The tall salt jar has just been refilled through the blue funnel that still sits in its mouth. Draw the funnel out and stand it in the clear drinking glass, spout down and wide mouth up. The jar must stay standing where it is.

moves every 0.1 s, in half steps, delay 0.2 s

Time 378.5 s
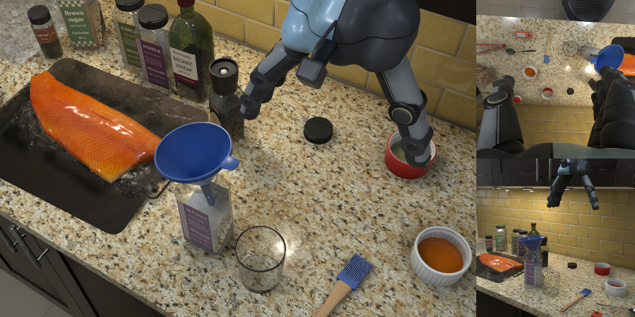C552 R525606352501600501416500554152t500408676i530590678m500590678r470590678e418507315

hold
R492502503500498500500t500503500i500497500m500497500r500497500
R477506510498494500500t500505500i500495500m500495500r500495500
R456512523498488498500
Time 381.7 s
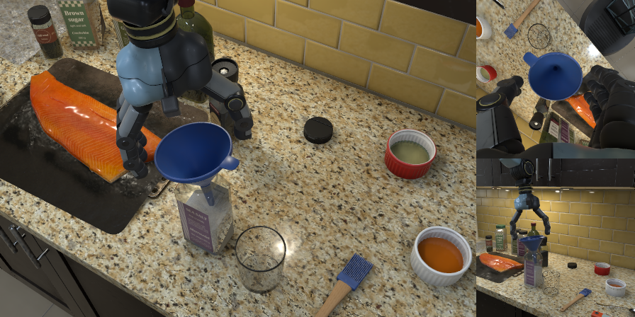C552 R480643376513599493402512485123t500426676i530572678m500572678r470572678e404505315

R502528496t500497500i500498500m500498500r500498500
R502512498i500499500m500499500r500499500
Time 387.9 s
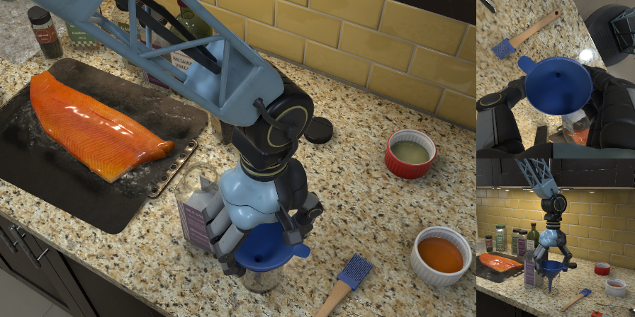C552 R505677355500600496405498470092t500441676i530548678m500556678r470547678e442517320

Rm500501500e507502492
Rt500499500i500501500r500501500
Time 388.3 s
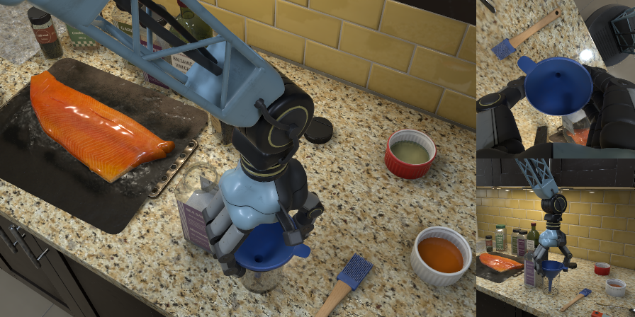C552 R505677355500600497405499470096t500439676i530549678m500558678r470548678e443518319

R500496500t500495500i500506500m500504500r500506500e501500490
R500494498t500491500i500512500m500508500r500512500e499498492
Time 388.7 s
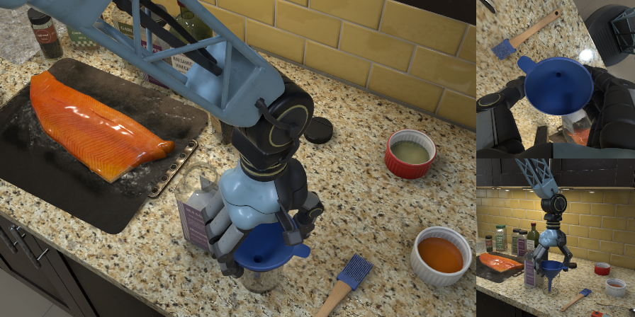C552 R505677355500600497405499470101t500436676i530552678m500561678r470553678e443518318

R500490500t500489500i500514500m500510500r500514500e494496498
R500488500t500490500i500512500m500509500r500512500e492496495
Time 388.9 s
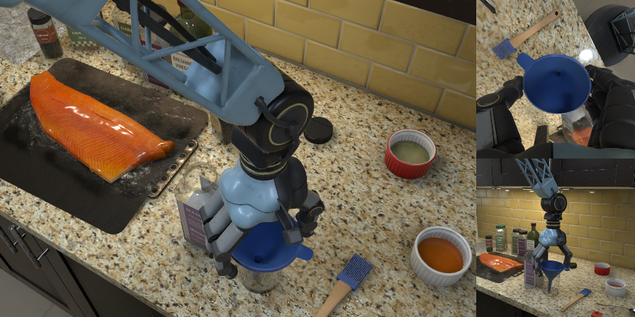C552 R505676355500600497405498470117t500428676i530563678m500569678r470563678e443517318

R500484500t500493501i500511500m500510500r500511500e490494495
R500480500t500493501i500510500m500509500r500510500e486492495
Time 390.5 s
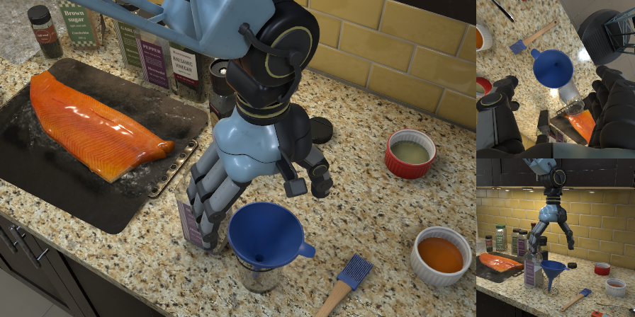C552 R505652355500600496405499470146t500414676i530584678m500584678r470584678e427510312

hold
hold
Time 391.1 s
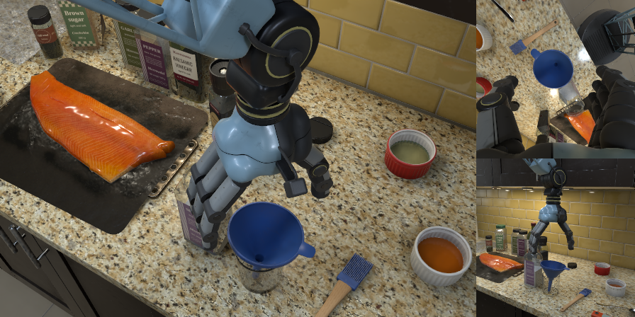C552 R505652355500600496405499470146t500414676i530584678m500584678r470584678e427510312

hold
hold
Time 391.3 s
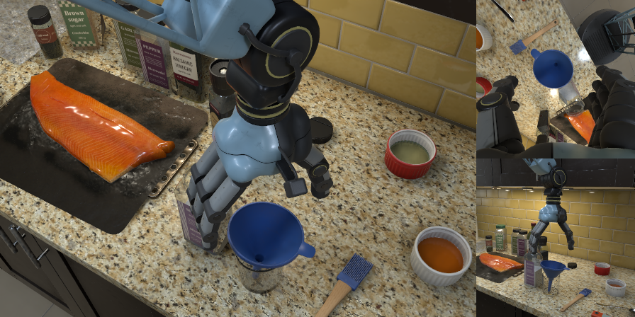C552 R505652355500600496405499470146t500414676i530584678m500584678r470584678e427510312

hold
hold
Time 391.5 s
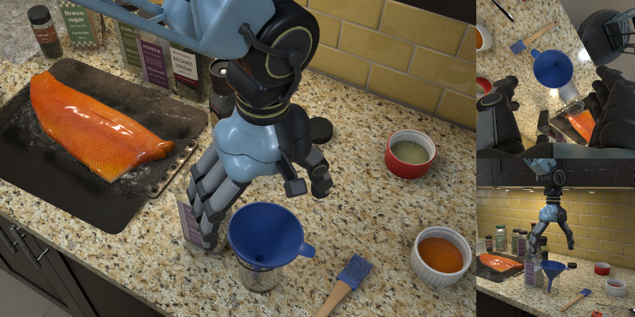C552 R505652355500600496405499470146t500414676i530584678m500584678r470584678e427510312

hold
hold
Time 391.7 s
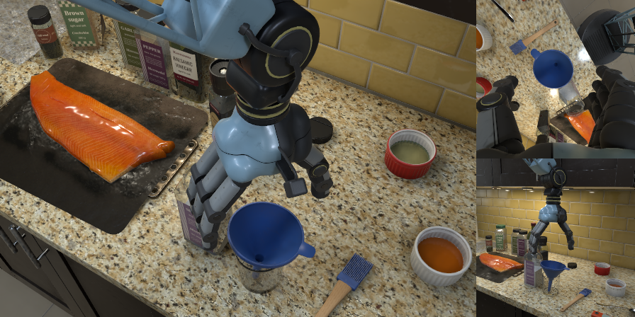C552 R505652355500600496405499470146t500414676i530584678m500584678r470584678e427510312

done
